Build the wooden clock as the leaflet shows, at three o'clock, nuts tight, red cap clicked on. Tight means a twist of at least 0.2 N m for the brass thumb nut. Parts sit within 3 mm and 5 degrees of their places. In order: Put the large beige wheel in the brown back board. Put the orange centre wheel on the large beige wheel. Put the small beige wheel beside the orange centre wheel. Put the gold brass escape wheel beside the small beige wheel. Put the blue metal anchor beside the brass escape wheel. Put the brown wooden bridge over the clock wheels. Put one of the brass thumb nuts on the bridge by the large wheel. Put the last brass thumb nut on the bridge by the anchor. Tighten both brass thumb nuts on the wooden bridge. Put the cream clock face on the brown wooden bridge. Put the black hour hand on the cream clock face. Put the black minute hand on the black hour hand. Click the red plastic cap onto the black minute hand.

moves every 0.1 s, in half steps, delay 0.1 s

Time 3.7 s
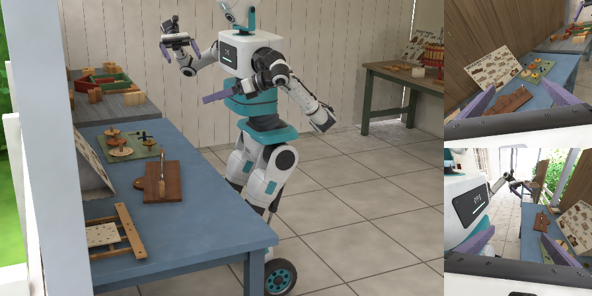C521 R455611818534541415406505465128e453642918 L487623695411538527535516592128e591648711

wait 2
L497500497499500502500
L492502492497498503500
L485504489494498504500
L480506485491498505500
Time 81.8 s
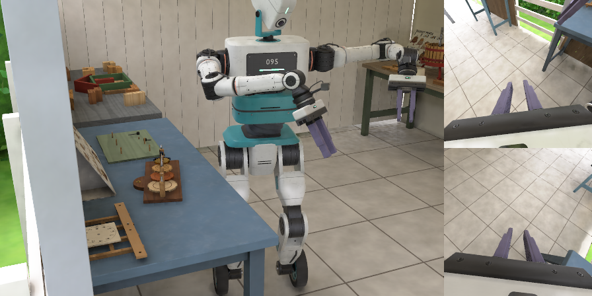C521 R586654625543584468440500420031e492611679 L664645687483575436403500525030e676603801

B566500499
B564500499
B561500500
B556500500
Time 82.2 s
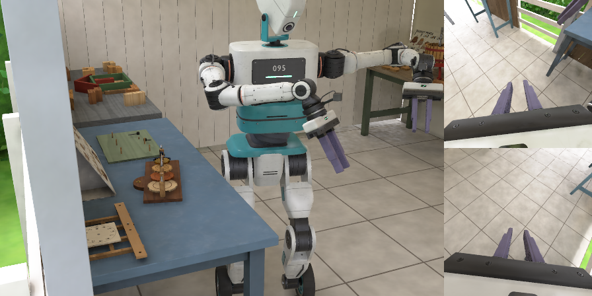C521 R589654600543584468440500420031e495611658 L667645661483575436403500526030e679603779

B550500500
B542500500
B533500500
B523500500
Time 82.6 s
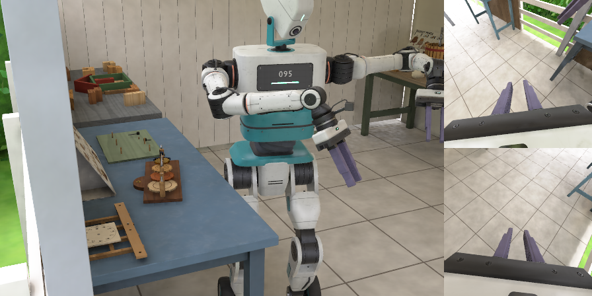C521 R592654578543584468440500420031e498611636 L670646639483575436403500526030e682603757

B512500500
B503500498
B500500489
B500500476
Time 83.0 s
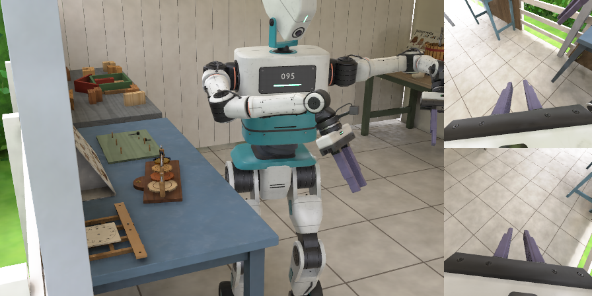C521 R592653572543584468440500420031e498611630 L671645632483575436403500526030e684603749

B500500463
R496502498 L497500497 B500500452
B500500443
R498500499 L498500499 B501500435
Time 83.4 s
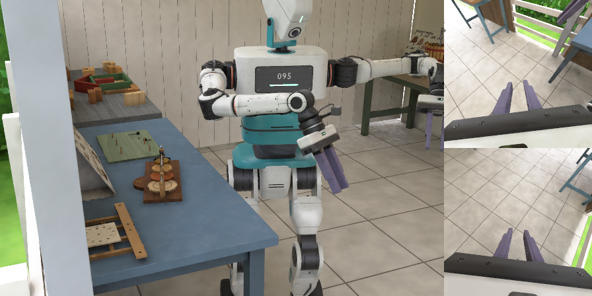C521 R573653568539584463431500428031e485611638 L658645618475575439407500538030e685603730

R498500499 B501500429
R498500499 B500500426
B500500425
L500498500 B500500427
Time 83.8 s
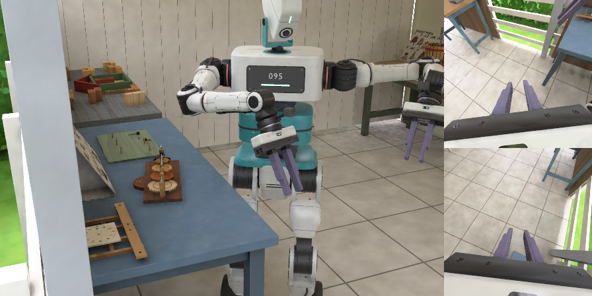C521 R537654566530584455417500445031e467611655 L632645597462575446418500557030e683603700

R500500500500502500500 B500500431
B500500437
R500500500500500500500 B500500445
L502500501 B500500455
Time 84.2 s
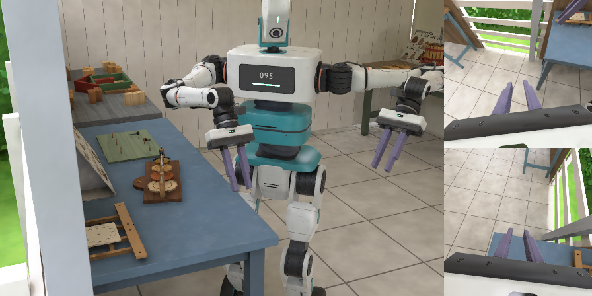C521 R505653572520584450407500463031e454611672 L603645583452575455431500572030e675603674

R503500499 B500500467
L502500501 B500500480
L504500502
R503500499
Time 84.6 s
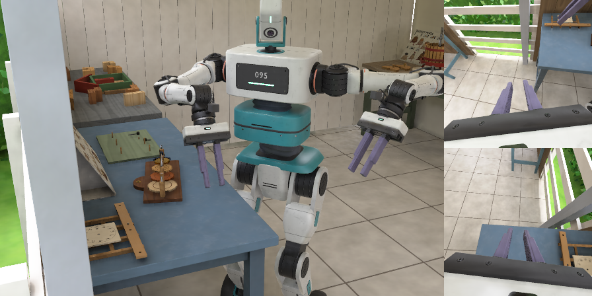C521 R491653576516584448404500471031e451611679 L591645579449575459438500578030e671603666

hold
hold
L500500500
hold
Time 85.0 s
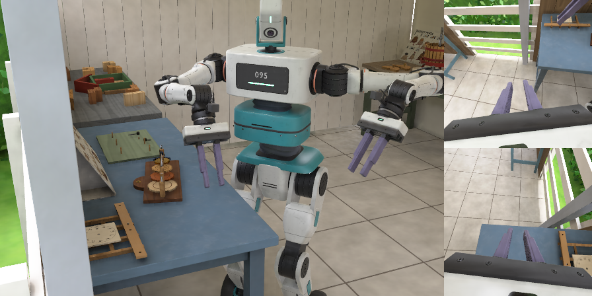C521 R492653576516584448404500471031e451611678 L591645579449575459437500578030e671603667

hold
R500502500 L500502500
R500512500e500512500 L500512500e500512500
R500528500e500528500 L500528500e500528500
R500544500e500540500 L500542500e500540500
R500550500e499544502 L500550500e499538502
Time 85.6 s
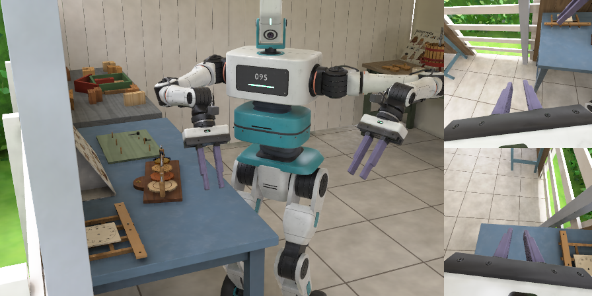C521 R492658576516584448404500471031e451616678 L591650579449575459437500578030e671608667

R500542500e500540500 L500542500e500534500
R500534500e500536500 L500536500e500534500
R500532500e500534500 L500532500e500536500
R500524500e500528500 L500524500e500534500
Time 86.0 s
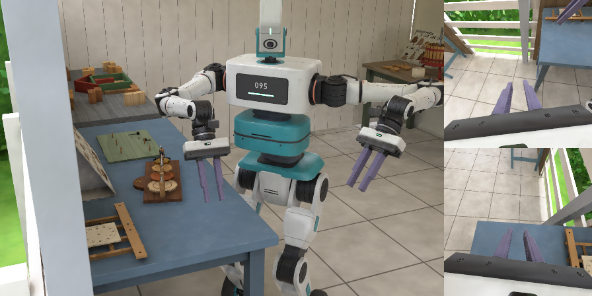C521 R492667576516584448404500471031e451625678 L591659579449575459437500578030e671616667

Re501516498 Le499522497
hold
hold
hold
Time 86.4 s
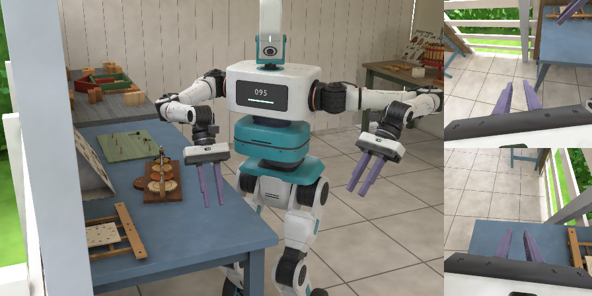C521 R492669576516584448404500471031e451627678 L591661579449575459437500578030e671618667

L500502500
R493504501500500500508
R473504502498500499500
R450506500494498498500
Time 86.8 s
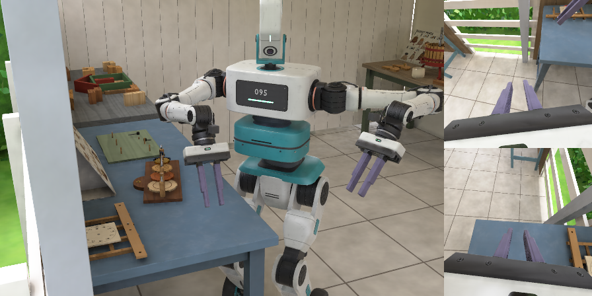C521 R492669576515584448404500471031e451627679 L591661579449575459437500578030e671618667

R430510500493496497500
R416512503493496497500
R410512503493496497500
R407514504492496499500
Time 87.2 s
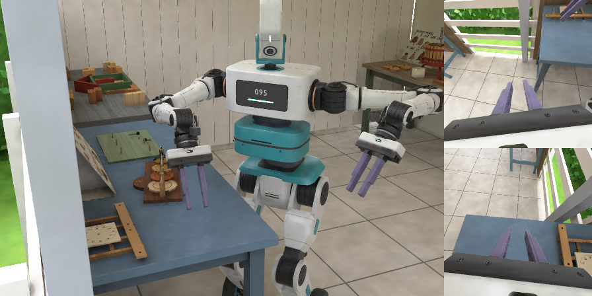C521 R475671577519581445405501469039e441631686 L591661579449575459437500578030e671618667

R407512504490498498500
R405514503491498496500
R407512504493496497500
R411514503492496499500
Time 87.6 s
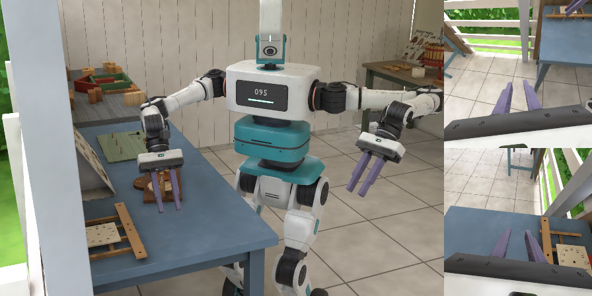C521 R454674577522577440406501466039e435634693 L591661579449575459437500578030e671618667

R416514503492498499500
R423516502493498497500
R432516501494498498500
R447518501496498500500
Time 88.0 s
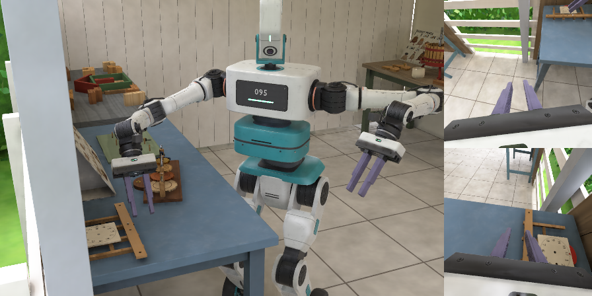C521 R436677578525573436407501464039e433636694 L591661579449575459437500578030e671618667

R465518500496500500500
R480516500
R491510501500500500500
hold
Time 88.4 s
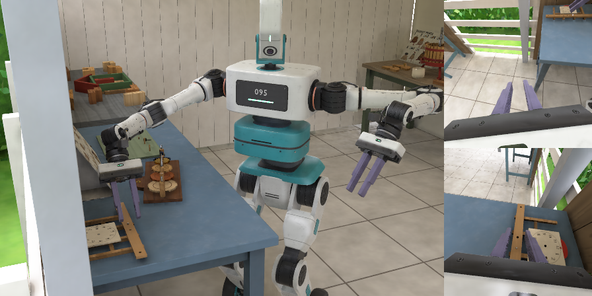C521 R430681578526571435407500464039e434637694 L591661579449575459437500578030e671618667

hold
hold
hold
R500512500
R500526500
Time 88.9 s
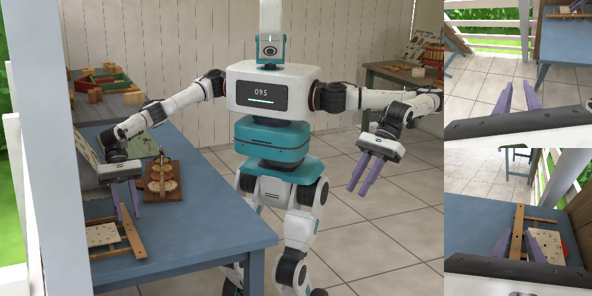C521 R430681578526571435407500464039e434638694 L591661579449575459437500578030e671618667

R500534500
R500530500
R500526500
R500520500
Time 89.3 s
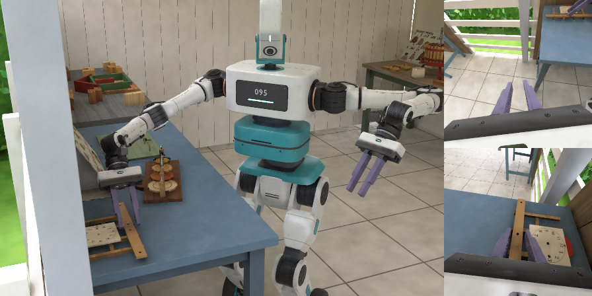C521 R430688578526571435407500463039e435640694 L591661579449575459437500578030e671618667

R500510500
hold
hold
R500500500500500500461
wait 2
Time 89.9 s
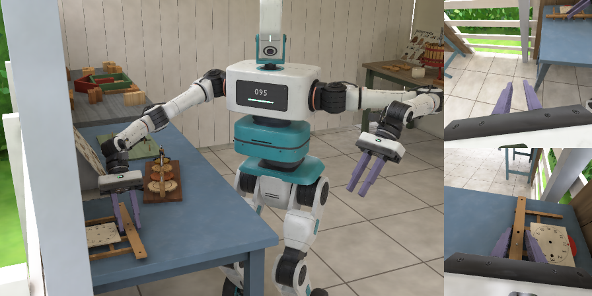C521 R430690578526571435407500463039e435641694 L591661579449575459437500578030e671618667

hold
hold
hold
R500490500
R499474502
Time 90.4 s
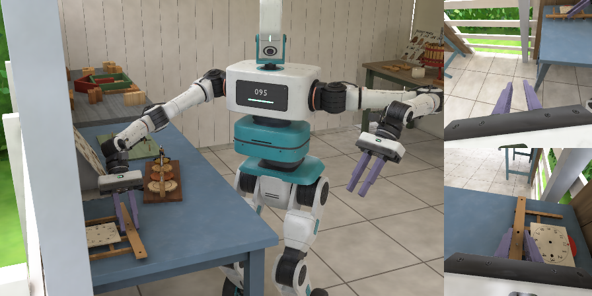C521 R430690578526571435407500463029e436641694 L591661579449575459437500578030e671618667

R501458513
R507454535500502500500
R508456558500506500500
R511462575499506497500
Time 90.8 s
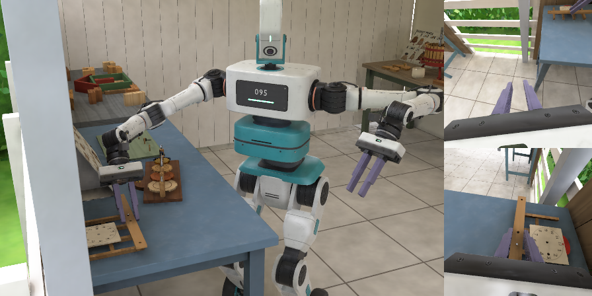C521 R430681583524571434406499465029e427640704 L591661579448575459437500578030e671618667

R514464584501506498500
R514468593501506498500
R516468598501506498500
R517468601501506498500
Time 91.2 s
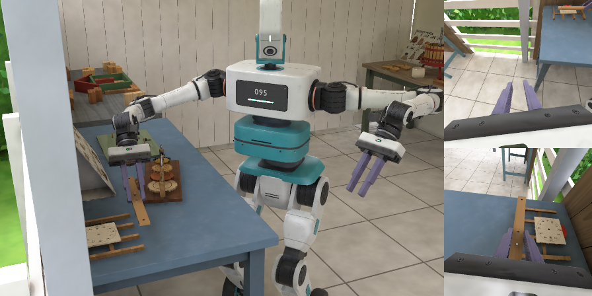C521 R433673602520571432404499471029e417638725 L591661579448575459438500578030e671618667

R517468603503506499500
R517470603503506499500
R517470603501508498500
R515468602501508498500
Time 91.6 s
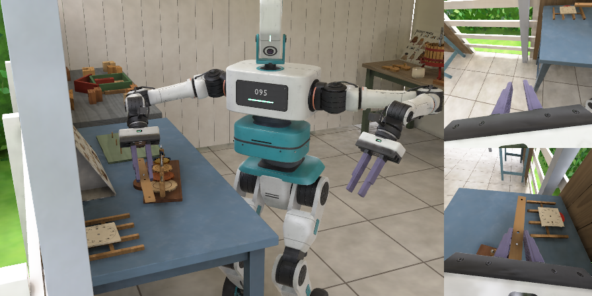C521 R437666624516571431403499476029e414634746 L591661579448575459438500578030e671618667

R515468602503506499500
R516470600503506499500
R516472598501508498500
R514478593501508498500
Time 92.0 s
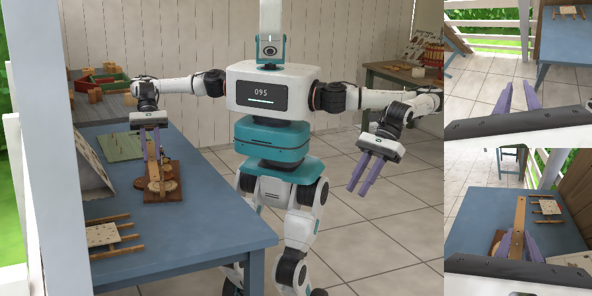C521 R440660647512571431402500483029e416625768 L591661579448575459437500578030e671618667

R513488586501506498500
R511500575502504501500
R509512556502504501500
R505524535
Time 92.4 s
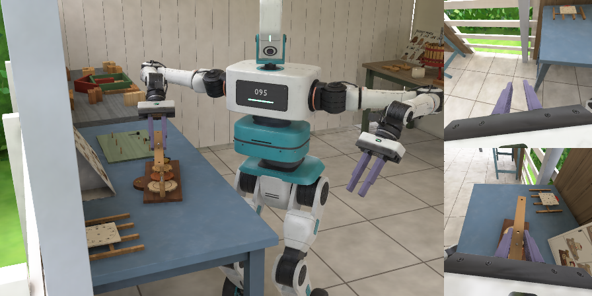C521 R443658664508571431401499487029e425615786 L591661579448575459437500578030e671618667

R502524516
hold
hold
hold
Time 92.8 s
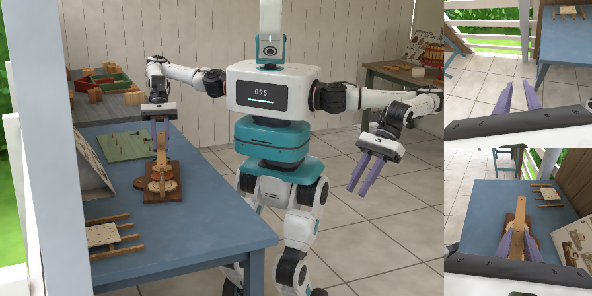C521 R443662668508572431401500488029e426614789 L591661579449575459437500578030e671618667

R497502501
R497506501498500499500
R499510502
R499512502
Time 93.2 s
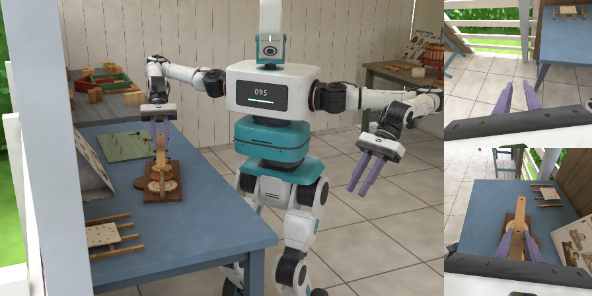C521 R443663668509571430401500488029e427613789 L591661579449575459437500578030e671618667

R500512500
R500512500
R500510500
R500510500
